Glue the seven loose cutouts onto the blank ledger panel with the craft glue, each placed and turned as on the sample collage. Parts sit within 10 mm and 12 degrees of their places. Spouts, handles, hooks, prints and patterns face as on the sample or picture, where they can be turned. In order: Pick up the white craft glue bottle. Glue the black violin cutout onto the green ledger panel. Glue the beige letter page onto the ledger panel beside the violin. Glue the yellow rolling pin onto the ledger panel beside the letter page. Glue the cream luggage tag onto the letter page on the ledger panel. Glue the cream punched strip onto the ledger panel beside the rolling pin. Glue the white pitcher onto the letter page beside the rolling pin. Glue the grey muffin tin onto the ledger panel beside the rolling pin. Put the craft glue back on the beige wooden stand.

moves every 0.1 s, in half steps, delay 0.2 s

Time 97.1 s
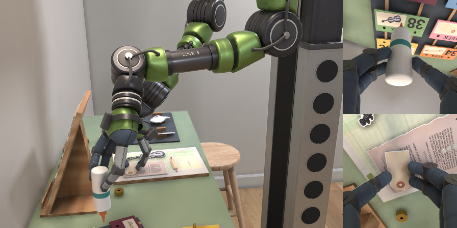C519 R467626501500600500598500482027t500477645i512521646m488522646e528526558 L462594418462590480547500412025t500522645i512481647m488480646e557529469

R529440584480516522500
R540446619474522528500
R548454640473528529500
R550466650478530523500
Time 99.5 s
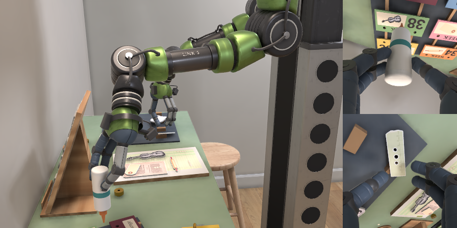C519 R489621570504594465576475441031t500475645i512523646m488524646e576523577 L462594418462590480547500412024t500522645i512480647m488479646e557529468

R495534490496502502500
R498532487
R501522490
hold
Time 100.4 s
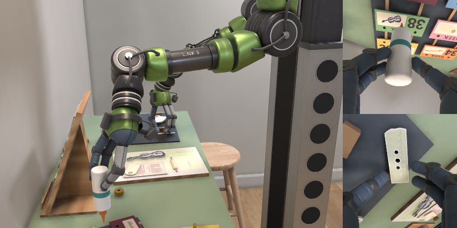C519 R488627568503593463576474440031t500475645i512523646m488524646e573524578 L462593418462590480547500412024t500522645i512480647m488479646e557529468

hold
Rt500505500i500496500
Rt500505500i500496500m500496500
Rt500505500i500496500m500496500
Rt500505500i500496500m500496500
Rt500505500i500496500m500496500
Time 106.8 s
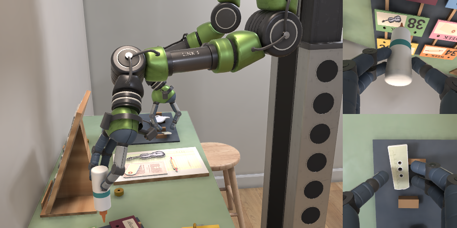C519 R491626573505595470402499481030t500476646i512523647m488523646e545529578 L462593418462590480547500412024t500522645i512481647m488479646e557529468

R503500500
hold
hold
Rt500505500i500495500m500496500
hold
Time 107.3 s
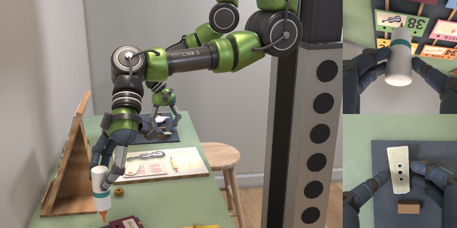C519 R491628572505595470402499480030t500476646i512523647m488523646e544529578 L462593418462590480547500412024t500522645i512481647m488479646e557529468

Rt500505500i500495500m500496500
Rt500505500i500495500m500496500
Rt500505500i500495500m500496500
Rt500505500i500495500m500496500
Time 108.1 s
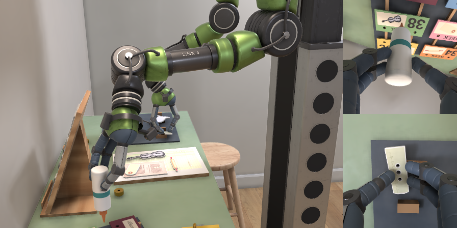C519 R491628572505595470402499480014t500485645i512516647m488516646e544529578 L462594418462590480547500412024t500522645i512481647m488479646e557529468

hold
Rt500505498i500496499m500497499
Rt500506498m500496499
Ri500496499
Rt500507498i500495499m500496499
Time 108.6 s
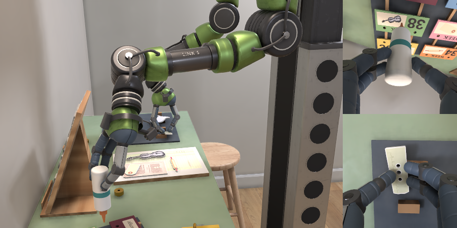C519 R492628572505595470402499480011t500486645i512513646m488515646e544529578 L462593418462590480547500412024t500522645i512481647m488479646e557529468

R500498500t500507497i500494498m500496499
R501492501t500508497m500495499
R501472501t500509496i500493497m500495498
R503450500500498503500
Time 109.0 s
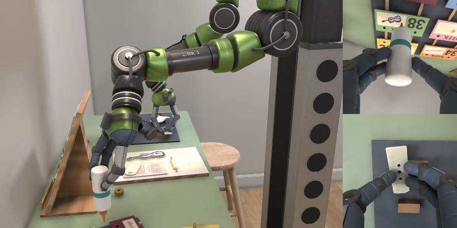C519 R491628572505595470402499480010t500487645i512514646m488514646e544529578 L462594418462590480547500412024t500522645i512481647m488479646e557529468

R507432487505490513500t500511495i500491497m500493497
R512424473512476522500
R521434454521462536500
R527452438529448546500t500513494i500489495m500491496
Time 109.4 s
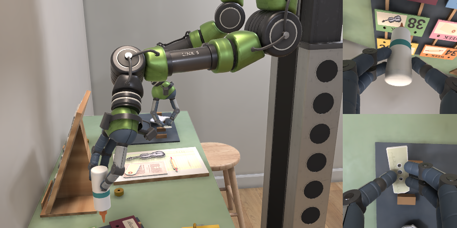C519 R492619571502596473403495475010t500487644i512514646m488514646e553529578 L462593418462590480547500412024t500522645i512481647m488479646e557529468

R531470425529436546500
R531480417526426540500
R529488413518418530500
R529496410513414518500
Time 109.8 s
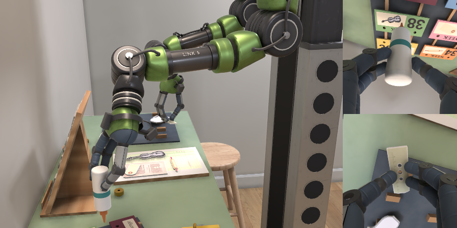C519 R496612560485598487420480444010t500487644i512514646m488514646e566526587 L462593418462590480547500412024t500522645i512481647m488479646e557529468

R532502410513412507500
R530506408515414498500
R531514411521416489500
R526522415526422483500
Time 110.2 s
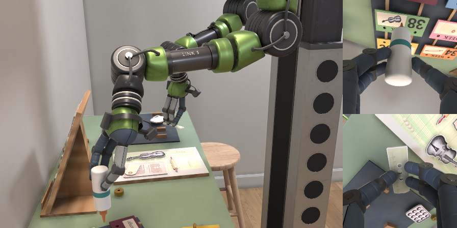C519 R500612548483598487452481415010t500487644i512514646m488514646e562526594 L462593418462590480547500412024t500522645i512481647m488479646e557529468

R523538428525434482500
R519552444521448484500
R514560467512468487500
R506556484
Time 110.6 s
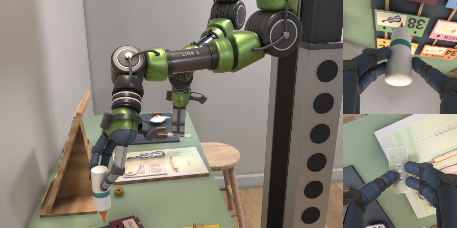C519 R504617535495600496490496401010t500488644i512514646m488514646e549528588 L462594418462590480547500412024t500522645i512481647m488479646e557529468

R504540496
R503522500500498500500
hold
R501502501
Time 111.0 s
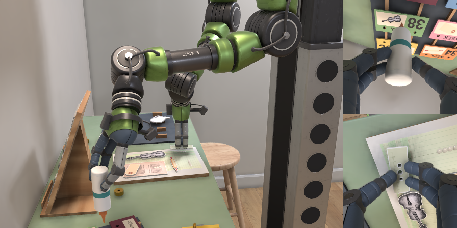C519 R505625531500600500501500400010t500488644i512514646m488514646e544529580 L462594418462590480547500412024t500522645i512481647m488479646e557529468

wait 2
R500506503500496500500
R499514504500494500500
R499516504
R500514503
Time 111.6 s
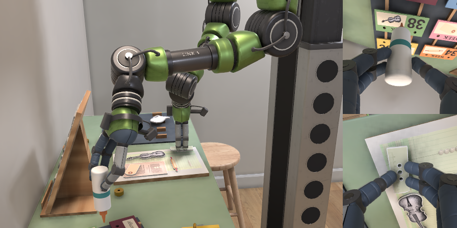C519 R505626532500600500502500400010t500488644i512514646m488514646e543529579 L462594418462590480547500412024t500522645i512481647m488479646e557529468

hold
R501504501
hold
hold
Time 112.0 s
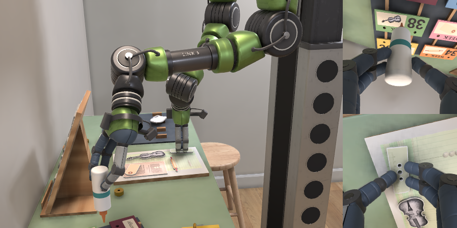C519 R505628532500600500504500400010t500488644i512514646m488514646e543529579 L462594418462590480547500412024t500522645i512481647m488479646e557529468

R501498501i500489496
R501496501t500504497i500497498m500498498
R501494501t500487500i500511500m500512500
R501488501t500476501i500521500m500521501
R500468503t500475502i500522501m500521502
R498448511500504503500m500514501
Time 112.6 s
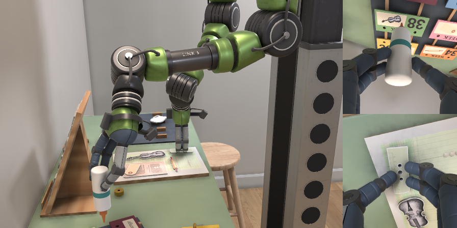C519 R505628532500600500504500400012t500487643i512515646m488516645e543529579 L462594418462590480547500412024t500522645i512481647m488479646e557529468

R488442543498516514500
R476448579495530526500
R469460607493540534500
R464468622492546539500
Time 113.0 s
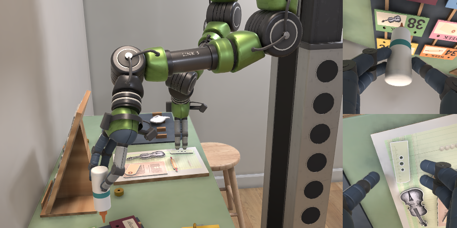C519 R504622534498600500501500400056t500463645i512536647m488536647e546529583 L462594418462590480547500412024t500522645i512481647m488479646e557529468

R461476627489550541500
R460478629486554542500
R461482625484558537500
R464484619483562533500
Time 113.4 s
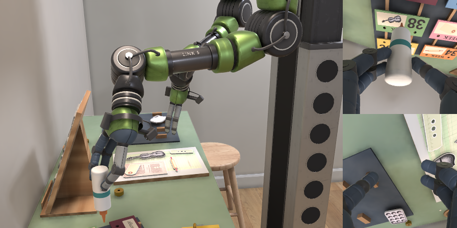C519 R497616552478598498478493403057t500462645i512537647m488537647e558526596 L462593418462590480547500412024t500522645i512481647m488479646e557529468

R466488610481564526500
R467490600480566522500
R470494592479568516500
R471496582479568514500
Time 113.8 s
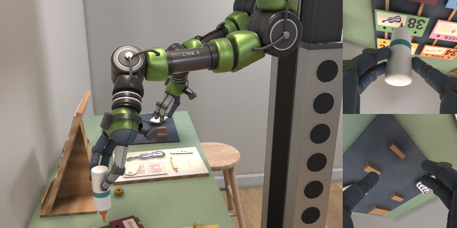C519 R490613573459591500447475419058t500462645i512537647m488537647e575522592 L462593418462590480547500412024t500522645i512481647m488479646e557529468

R473498576481568509500
R476498570482568508500
R479498567480570504500
R479500567479570502500
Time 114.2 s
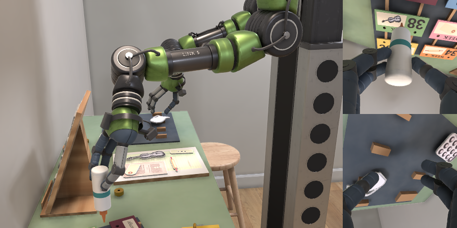C519 R485612587453588506423463448058t500462645i512537647m488537647e576523580 L462593418462590480547500412024t500522645i512481647m488479646e557529468

R480500566476572497500
R486500566474572490500
R491502560471568476500
R499504551467562462500
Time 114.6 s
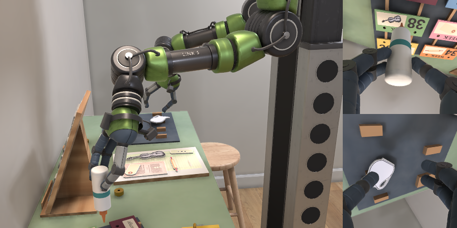C519 R481613598457589513410459487058t500462645i512537647m488537647e567526573 L462593418462590480547500412024t500522645i512481647m488479646e557529468

R506510541467554448500
R510516531468546440500
R509528519477532451500
R508538512486518468500
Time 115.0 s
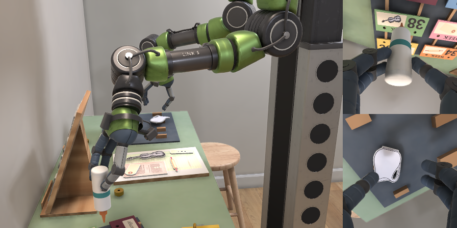C519 R482614605481598508405480525058t500462645i512537647m488537647e548529576 L462594418462590480547500412024t500522645i512481647m488479646e557529468

R507532504492508485500
R506520503
hold
hold
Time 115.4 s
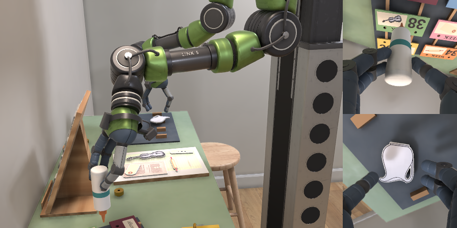C519 R483620607500600500407500536058t500462645i512537647m488537647e538529580 L462593418462590480547500412024t500522645i512481647m488479646e557529469

hold
hold
hold
R500514500
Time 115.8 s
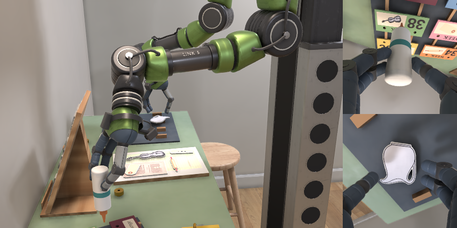C519 R483620607500600500407500536058t500462645i512537647m488537647e538529580 L462593418462590480547500412024t500522645i512481647m488479646e557529469

R501528499
R501538499
R501536499
R501524499
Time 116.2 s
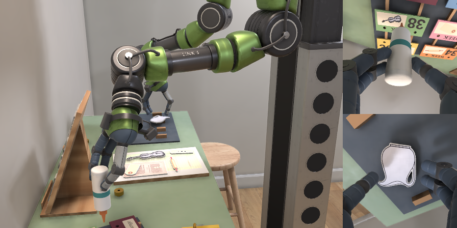C519 R483624607500600500407500536058t500462645i512537647m488537647e536529581 L462593418462590480547500412024t500522645i512481647m488479646e557529469

hold
hold
hold
R503500500
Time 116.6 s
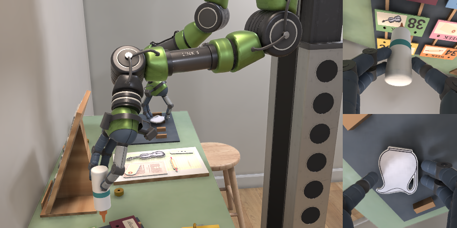C519 R483627607500600500407500536058t500462645i512537647m488537647e535529582 L462593418462590480547500412024t500522645i512481647m488479646e557529469

hold
Rt500505500i500495500m500495500
hold
Rt500505500i500495500m500495500
Rt500505500i500495500m500495500
Rt500505500i500495500m500495500
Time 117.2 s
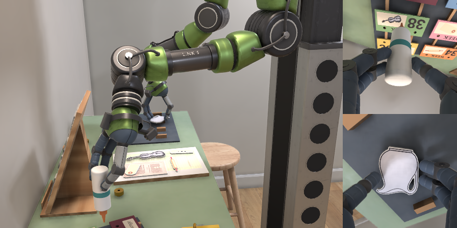C519 R483627607500600500407500536050t500466645i512533647m488533647e535529582 L462593418462590480547500412024t500522645i512481647m488479646e557529469

Rt500505500i500495500m500495500
Rt500505500i500495500m500494500
Rt500505500i500495500m500494500
Rt500505500i500495500m500494500
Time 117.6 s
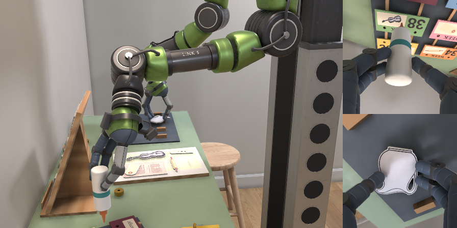C519 R483627607500600500407500536039t500472645i512528647m488527647e535529582 L462593418462590480547500412024t500522645i512481647m488479646e557529469

Rt500499500i500495500m500494500
Rt500503499i500498499m500497499
Rt500510497i500493498m500493498
Rt500517495i500489497m500489496
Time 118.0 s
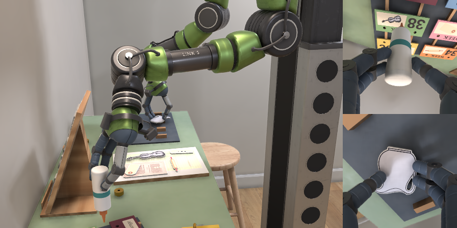C519 R483627607500600500407500536035t500472646i512525647m488524647e535529582 L462593418462590480547500412024t500522645i512481647m488479646e557529468

Rt500518494i500488496m500487496
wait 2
R501498501
R501492501
R501472501
R501450496500498500500
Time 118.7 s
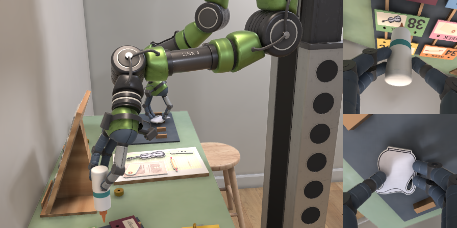C519 R483627607500600500407500536035t500472645i512525647m488525647e535529582 L462593418462590480547500412024t500522645i512481647m488479646e557529468

R503434476500486508500
R507430452502470518500
R511442423503452530500
R512460402506438538500
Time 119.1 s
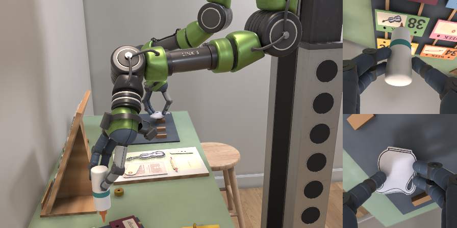C519 R483619605498600500405498532035t500473645i512526647m488525647e542529578 L462593418462590480547500412024t500522645i512481647m488479646e557529469

R513476386509428541500
R512484381513422542500
R511488376513420536500
R511490374513418531500
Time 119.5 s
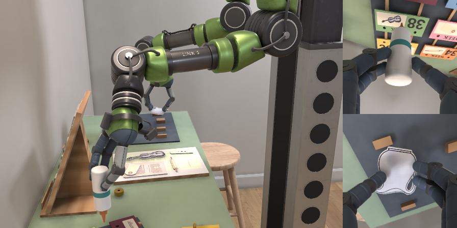C519 R484613592481598500402481504035t500473645i512526647m488525647e557528575 L462593418462590480547500412024t500522645i512481647m488479646e557529469

R509492369512416522500
R509494369512414517500
R508498368512414511500
R507500365510414507500
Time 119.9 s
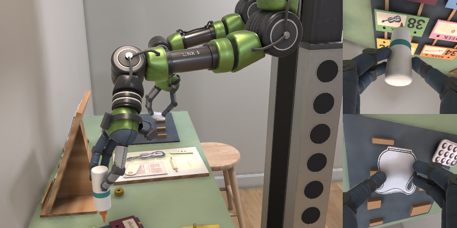C519 R485611569464593494418466454035t500473645i512526647m488525647e569525587 L462593418462590480547500412024t500522645i512481647m488479646e557529468

R507502365513416504500
R507502365514416502500
R507502365518416498500
R508504368522416493500
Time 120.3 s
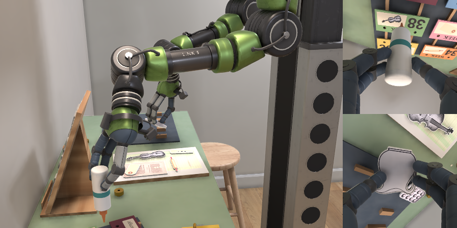C519 R485611550465592485445467423035t500473645i512526647m488525647e562526592 L462593418462590480547500412024t500522645i512481647m488479646e557529468

R506506370529418486500
R506508372533420482500
R504510375535422477500
R504514381534426475500
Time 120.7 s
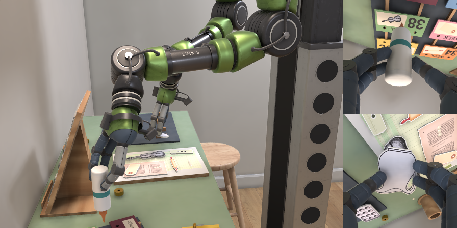C519 R486612529476595482486479403035t500473645i512526647m488525647e548529586 L462593418462590480547500412024t500522645i512481647m488479646e557529468

R505528401529438475500
R504544422522450479500
R504554455512468487500
R502554477
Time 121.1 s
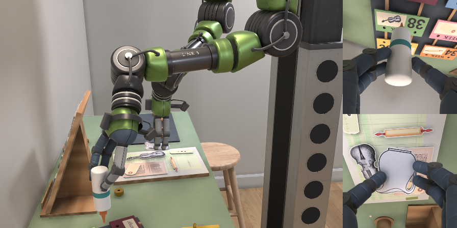C519 R487615509493600495525497403035t500473645i512526647m488525647e535528565 L462594418462590480547500412024t500522645i512481647m488479646e557529468

R503538494
hold
hold
hold
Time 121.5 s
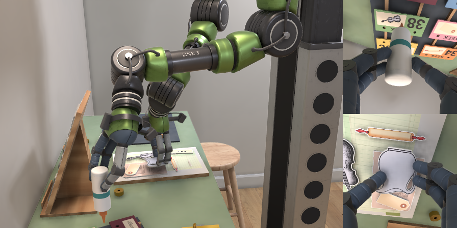C519 R488624503500600500539500408035t500473645i512526647m488525647e529525553 L462594417462590480547500412024t500522645i512481647m488479646e557529469

R501500501
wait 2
R502508504
R500514506
R500518506
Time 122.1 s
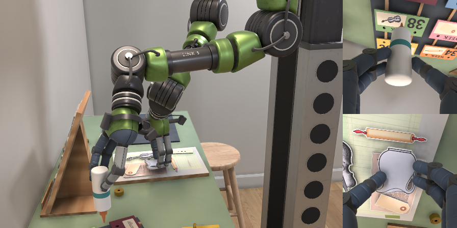C519 R488625503500600500539500408035t500473645i512526647m488525647e529525553 L462594417462590480547500412024t500522645i512481647m488479646e557529469

R500514503500500500500
hold
R501504501
hold
